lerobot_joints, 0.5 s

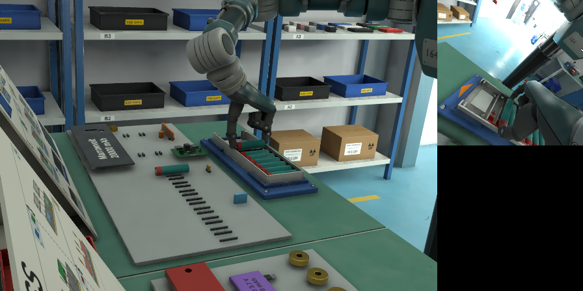R joints 86 33 -102 83 117 -102 -131, 460 -132 50, -4 -1 -100, -100 -1 4, 40, tips 15 9 124, 15 84 125, 6 45 62, -10 43 56, -22 42 51. Torso joints 665. Base. Camera 987 770 419, -42 -84 -35, -90 42 7
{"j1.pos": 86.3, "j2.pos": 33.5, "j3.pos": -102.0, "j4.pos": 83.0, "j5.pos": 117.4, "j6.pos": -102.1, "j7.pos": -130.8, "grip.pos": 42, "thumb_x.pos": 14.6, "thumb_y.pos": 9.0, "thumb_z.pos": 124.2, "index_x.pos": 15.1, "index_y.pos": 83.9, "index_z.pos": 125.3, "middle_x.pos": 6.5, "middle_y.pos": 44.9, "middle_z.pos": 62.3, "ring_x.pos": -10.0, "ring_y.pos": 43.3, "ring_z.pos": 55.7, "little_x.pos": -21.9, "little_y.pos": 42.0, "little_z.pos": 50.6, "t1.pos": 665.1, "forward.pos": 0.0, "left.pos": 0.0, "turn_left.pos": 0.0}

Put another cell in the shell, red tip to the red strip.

{"j1.pos": 86.4, "j2.pos": 33.5, "j3.pos": -102.0, "j4.pos": 83.3, "j5.pos": 117.2, "j6.pos": -102.0, "j7.pos": -130.5, "grip.pos": 49, "thumb_x.pos": 15.2, "thumb_y.pos": 3.9, "thumb_z.pos": 124.3, "index_x.pos": 14.6, "index_y.pos": 90.0, "index_z.pos": 125.3, "middle_x.pos": 6.5, "middle_y.pos": 44.8, "middle_z.pos": 62.8, "ring_x.pos": -10.3, "ring_y.pos": 42.7, "ring_z.pos": 56.0, "little_x.pos": -21.4, "little_y.pos": 41.6, "little_z.pos": 50.9, "t1.pos": 665.1, "forward.pos": -0.1, "left.pos": 0.0, "turn_left.pos": 0.0}
